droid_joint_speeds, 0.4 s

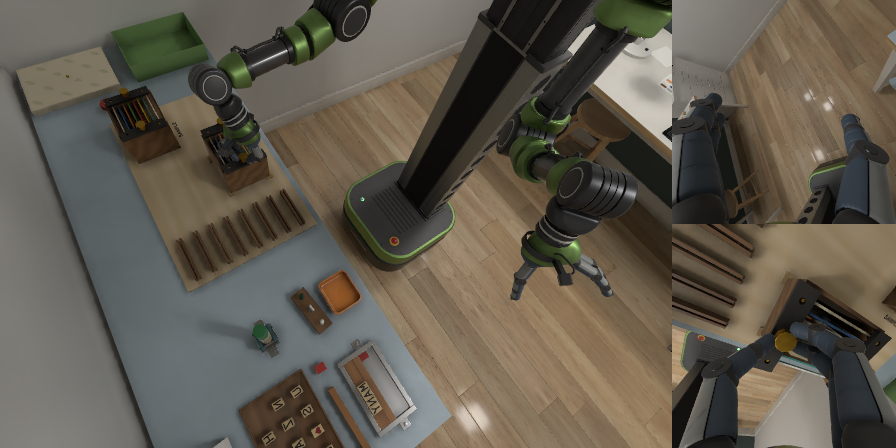R joints -3 41 46 28 -103 63, 678 -161 152, 8 -12 -99, 54 -83 15, 16, tips 0 -17 145, 12 15 146, -12 16 147. L joints 38 0 133 0 -111 91, 336 535 319, -18 68 -71, 67 -45 -59, 126, tips 0 75 145, 12 -74 147, -12 -74 147. Torso joints 751. Base. Camera 828 387 917, -30 -30 -91, -83 55 9

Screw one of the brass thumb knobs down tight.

[-0.02, -0.29, 0.51, -0.13, 0.96, 2.06, 0.99, 0.000, 0.000, 0.000, 0.000, 0.000, 0.000, 0.000, 0.000, 0.000, 0.00, 0.00, 0.00, 0.00, 0.00, 0.00, 0.00, 0.000, 0.000, 0.000, 0.000, 0.000, 0.000, 0.000, 0.000, 0.000, 0.000, 0.000, 0.000, 0.000]
